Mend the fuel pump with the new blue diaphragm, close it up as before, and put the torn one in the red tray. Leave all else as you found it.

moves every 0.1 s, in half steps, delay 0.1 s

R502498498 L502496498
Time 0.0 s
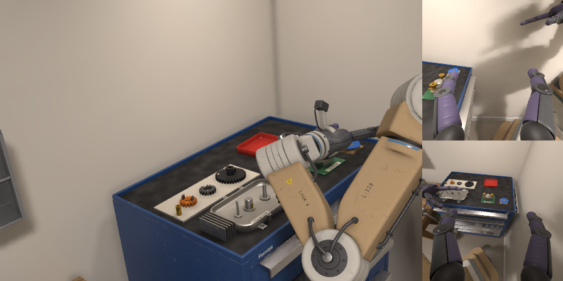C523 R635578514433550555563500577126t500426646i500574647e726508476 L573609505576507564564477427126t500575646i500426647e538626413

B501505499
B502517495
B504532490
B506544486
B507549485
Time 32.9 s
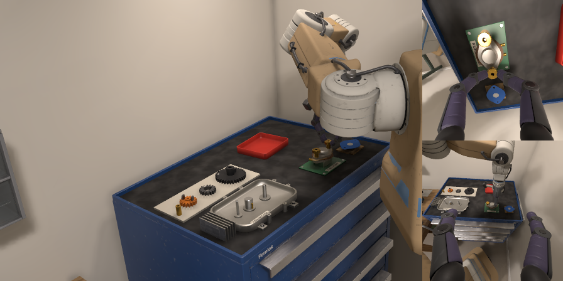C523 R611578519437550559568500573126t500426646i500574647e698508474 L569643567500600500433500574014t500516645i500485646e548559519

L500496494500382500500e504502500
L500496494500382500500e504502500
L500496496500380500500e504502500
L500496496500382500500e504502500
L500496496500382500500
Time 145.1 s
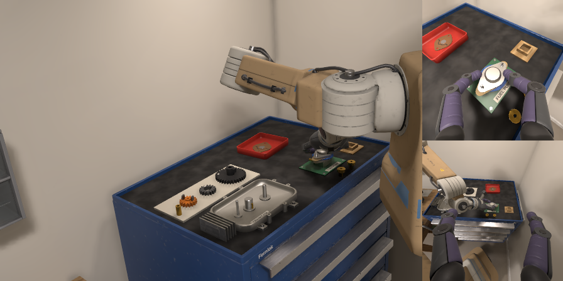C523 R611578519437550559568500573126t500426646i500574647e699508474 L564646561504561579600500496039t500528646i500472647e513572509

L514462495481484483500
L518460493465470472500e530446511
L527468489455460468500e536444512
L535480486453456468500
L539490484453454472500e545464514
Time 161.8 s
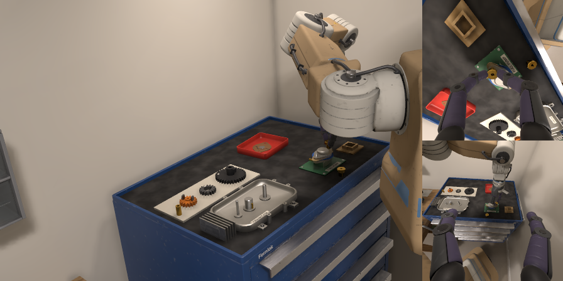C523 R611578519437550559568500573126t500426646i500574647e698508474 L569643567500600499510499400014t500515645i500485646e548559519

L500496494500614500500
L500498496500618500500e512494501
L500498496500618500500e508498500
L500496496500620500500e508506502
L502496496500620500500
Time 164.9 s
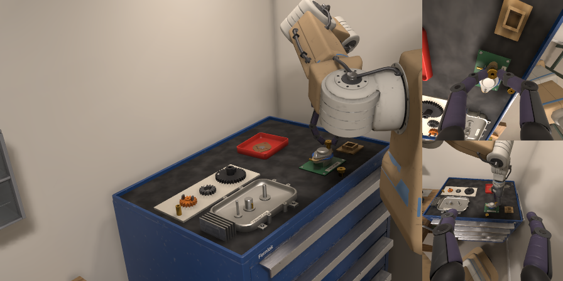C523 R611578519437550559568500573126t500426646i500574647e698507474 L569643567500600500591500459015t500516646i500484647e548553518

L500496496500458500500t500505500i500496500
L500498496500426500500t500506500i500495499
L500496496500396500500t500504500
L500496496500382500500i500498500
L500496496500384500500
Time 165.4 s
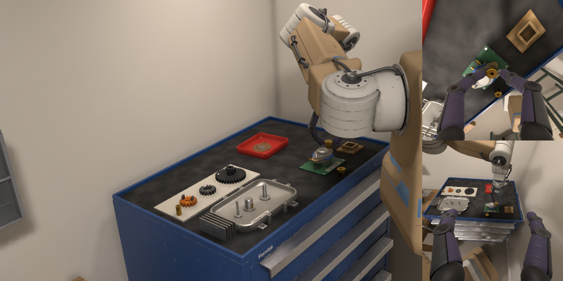C523 R611578519437550559568500573126t500426646i500574647e698508474 L570642567500600500600500510027t500522646i500478646e548556519

L500498496500382500500e506510502
L500498496500380500500
L500496496500380500500e508500500
L500498496500382500500
L500496496500380500500e508500500
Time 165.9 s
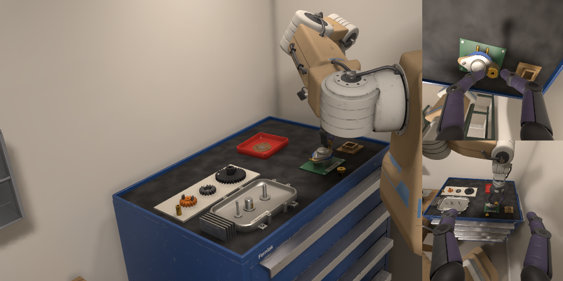C523 R611578519437550559568500573126t500426646i500574647e698508474 L569642567500600500539500592028t500522646i500478647e547559519

L500498494500380500500e508498500
L502496494500382500500
L502496496500382500500e506502500
L498498496500380500500
L500498496500380500500e506500500
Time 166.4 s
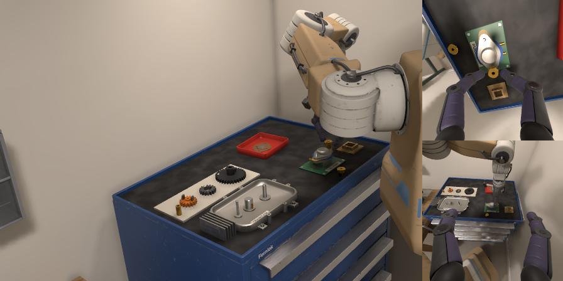C523 R611578519437550559568500573126t500426646i500574647e698508474 L570642567500600500437500578028t500522646i500478647e548558519

L500498496500380500500
L500496496500382500500e508500500
L500498494500380500500e506498500
L500496494500382500500
L500498496500380500500e508508502
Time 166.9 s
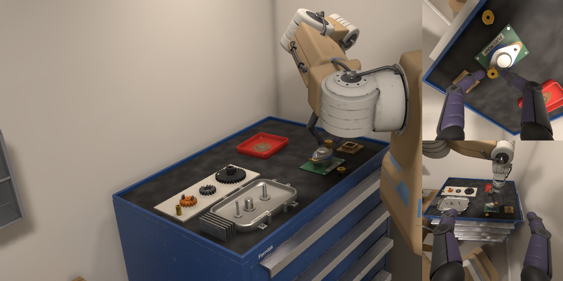C523 R611578519437550559568500573126t500426646i500574647e698508474 L569642567500600500402500481028t500522646i500478647e548558519

L500500496500380500500e506502500
L500498496502382500500e506498500
L500498496500382500500e504500500
L500498496500382500500
L502498496502390500500e506508502
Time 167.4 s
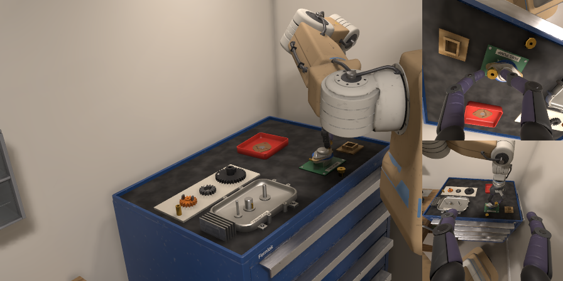C523 R611578519437550559568500573126t500426646i500574647e698508474 L569642567500600500472500404028t500522646i500478647e548558519

L500498496500428500500
L500496496500472500500
hold
L500498496
hold
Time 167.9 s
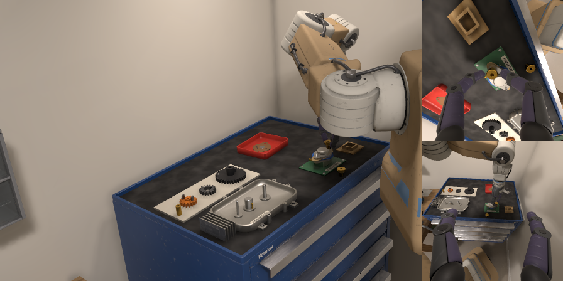C523 R611578519437550559568500573126t500426646i500574647e698507474 L570643567500600500524500403028t500522646i500478647e548559519

Lt500495500i500505500
hold
L498496496i500505500
Lt500495500i500506500
Lt500495500i500506500
Lt500497499i500505498
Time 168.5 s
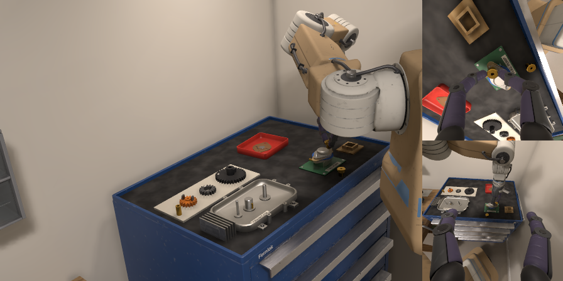C523 R611578519437550559568500573126t500426646i500574647e698507474 L569643567500600500524500403018t500517646i500483647e548559519

L500498496t500491496i500515494
Lt500484493i500524488
L500498496500504500500t500482491i500527486
L500496496502520500500t500481492i500527487
L500496496502540500500
L500496496500574500500t500482492
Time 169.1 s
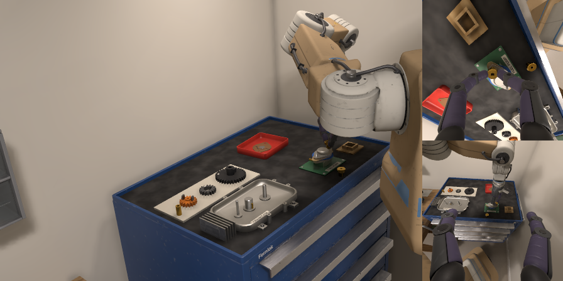C523 R611578519437550559568500573126t500426646i500574647e698507474 L569643567500600500518500402014t500516646i500485646e548559519

L500496496500604500500
L500496496500614500500
L500496496500616500500
L500496496500620500500e510492498
L500496496500618500500e508500500
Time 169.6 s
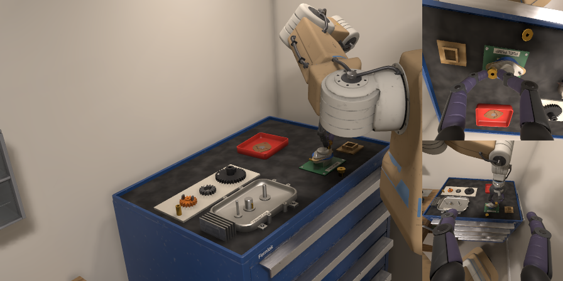C523 R611578519437550559568500573126t500426646i500574647e698507474 L569643567500600500435500424014t500516646i500485646e548555518

L500496496500618500500e506506502
L500496496500618500500
L500496496500620500500e506502500
L500496496502618502500e506508502
L500496496502620502500e504508502
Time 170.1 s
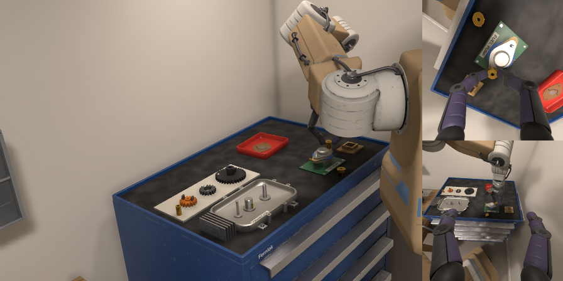C523 R611578519437550559568500573126t500426646i500574647e698508474 L569643567500600500402500521014t500515646i500485646e548555518

L500496496500620500500e506506502
L500496496500620500500e506506502
L500496496500620500500
L500496496500618500500e508500500
L500496496500620502500e508508502
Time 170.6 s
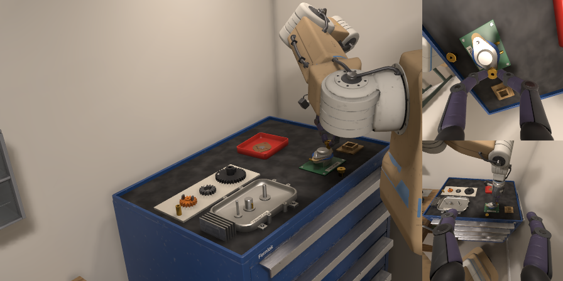C523 R611578519437550559568500573126t500426646i500574647e698508474 L569643567500600500472500596014t500515646i500485646e548555518

L500496496500622500500
L500496496500622500500e506502500
L500496496500622500500e506508502
L500496496502618500500
L500496496500620500500e504502500
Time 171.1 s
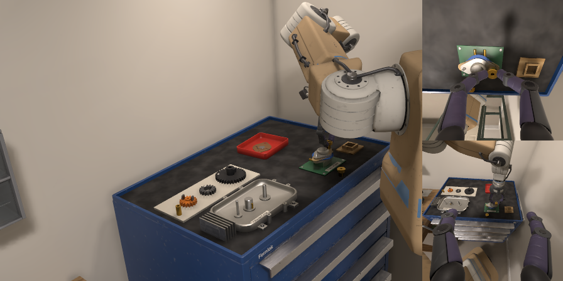C523 R611578519437550559568500573126t500426646i500574647e698508474 L569643567500600500572500569014t500516646i500485646e548555518

L498496496500618500500e506506502
L500496498500618500500
L500496498500612500500e508494498
L500496496502572500500
hold
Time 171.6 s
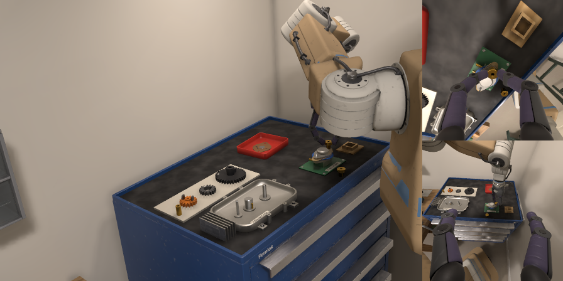C523 R611578519437550559568500573126t500426646i500574647e698507474 L569643567500600500596500471014t500516646i500485646e549554518

L498496498500506500500
hold
hold
L500496496500498500500t500486494i500520491
L500496496500494500500t500495499i500507498
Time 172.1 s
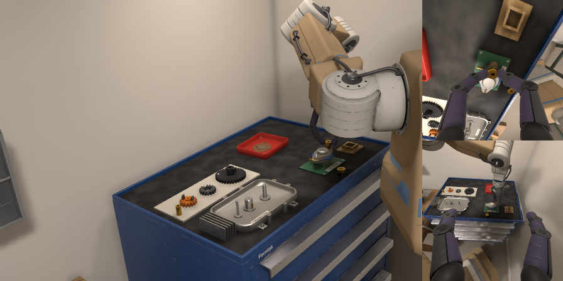C523 R611578519437550559568500573126t500426646i500574647e698508474 L569643567500600500591500458014t500516646i500485646e548554518

L500496498500480500500t500501500i500499500
L500496498500458500500t500503500i500497500
L500496496500426500500t500504499i500495499
L500496496500398500500t500505499i500495499
L500496496500384500500t500504500i500496500
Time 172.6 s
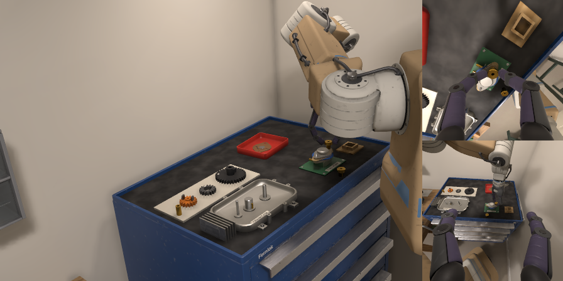C523 R611578519437550559568500573126t500426646i500574647e698508474 L569642568500600500599500488021t500519646i500482646e548555518

L500496496500380500500t500502500
L500498494500382502500e506510502
L500498496500382502500
L502496494500380500500e508500500
L502498494500382500500
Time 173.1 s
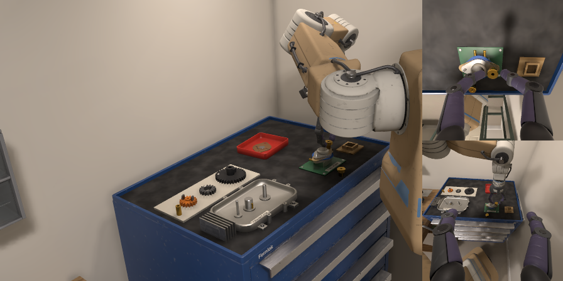C523 R611578519437550559568500573126t500426646i500574647e698508474 L569642568500600500558500582028t500523646i500478646e548559519

L500496496500380500500e506500500
L500498496500380500500e506500500
L500496496500380500500e506500500
L500498496500380500500e504502500
L500498496500380500500
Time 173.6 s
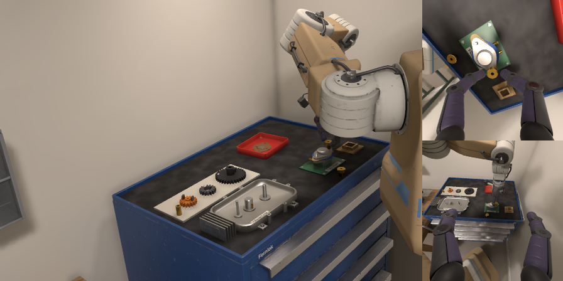C523 R611578519437550559568500573126t500426646i500574647e698508474 L569642567500600500456500590028t500523646i500478646e548558519

L500496496500382500500e504502500
L500498494500378500500e506498500
L500496494500380500500
L502498496500380500500e506502500
L500498496500380500500
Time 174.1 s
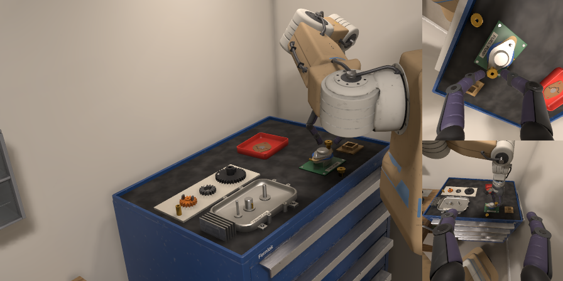C523 R611578519437550559568500573126t500426646i500574647e698508474 L569642567500600500400500502028t500523646i500478646e547559519

L500496496500380500500e506500500
L500498496500382500500e504500500
L500498496500382500500e506500500
L500498496500380500500
L500498496500382500500e504510502
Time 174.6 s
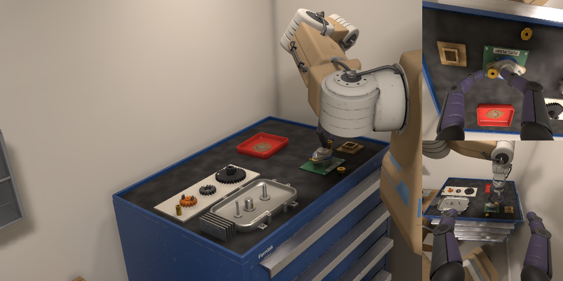C523 R611578519437550559568500573126t500426646i500574647e698508474 L569642567500600500452500412028t500523646i500478646e548558519

L500500494500388500500
L500498496502428500500
L500498496500472500500
L500498496500496500500
hold
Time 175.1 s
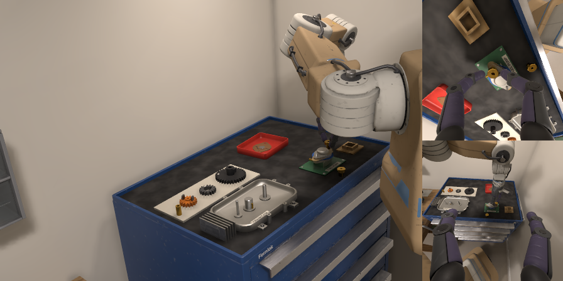C523 R611578519437550559568500573126t500426646i500574647e698508474 L569643568500600500524500403028t500523646i500478646e548560520

hold
Lt500496500i500504500
L502496494
Lt500496500i500505500
Lt500496500i500505500
Lt500496500i500505500
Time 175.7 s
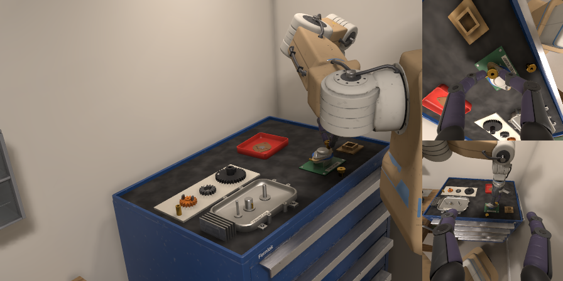C523 R611578519437550559568500573126t500426646i500574647e698508474 L569643567500600500524500403021t500519646i500482646e547560520

Lt500499500i500499500
Lt500495498i500510496
Lt500488495i500520491
L500498496500502500500t500483492i500527487
L500498494500518500500e504490498
L500496494500542500500t500483493
L500496494500574500500
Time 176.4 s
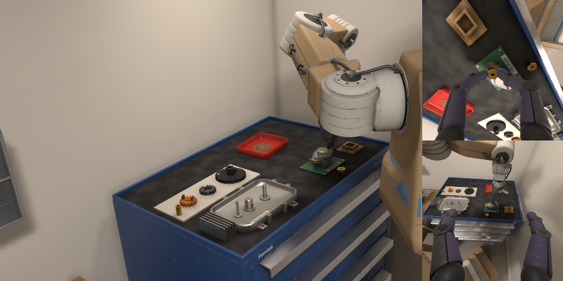C523 R611578519437550559568500573126t500426646i500574647e698508474 L569643567500600500515500401014t500516645i500485646e547560519

L502496496500602500500
L500496496500616500500
L500496496500618500500
L500496496500618500500e506494498
L502498496500620500500e504504500
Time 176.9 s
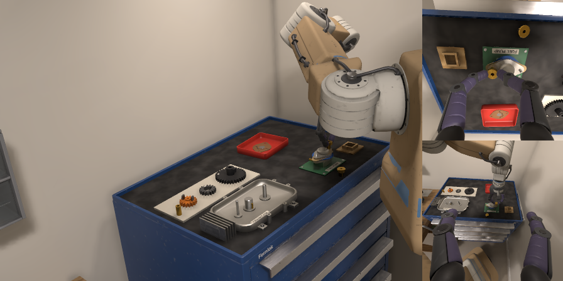C523 R611578519437550559568500573126t500426646i500574647e698508474 L569643567500600500427500431014t500516645i500485646e548555518

L502498496500618500500e506508502
L500496496500618500500
L502496496500620500500e506500500
L502496496500622500500e506508502
L502496496500622500500
